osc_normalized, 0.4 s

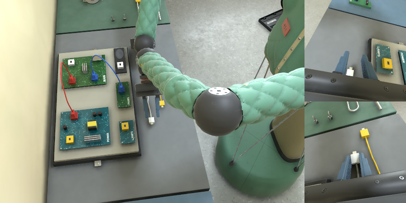R 696 -297 18, -1 -74 -67, -100 2 0, 21. L 704 164 89, 2 76 -65, 100 -2 0, 32. Base. Camera 785 828 1131, -7 -57 -82, -99 13 -1

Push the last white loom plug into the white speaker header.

[0.005, 0.006, 0.048, 0.498, -0.016, 0.000, 1.00, 0.004, -0.197, -0.205, 0.000, 0.000, 0.000, 0.42, 0.000, 0.001, 0.001]
